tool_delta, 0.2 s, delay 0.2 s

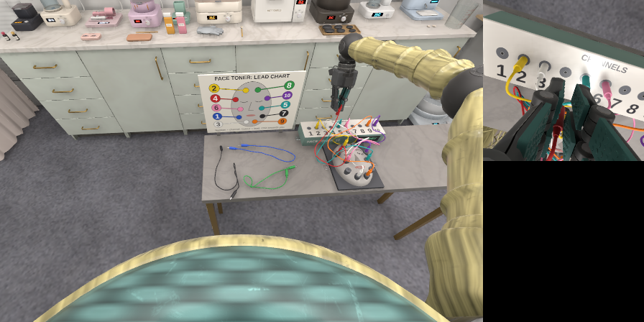R 410 642 775, 1 95 -33, 100 1 7, 11. Base. Camera 809, 0 80 60, 100 0 0

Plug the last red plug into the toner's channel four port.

R506500518500500500495 B500500500
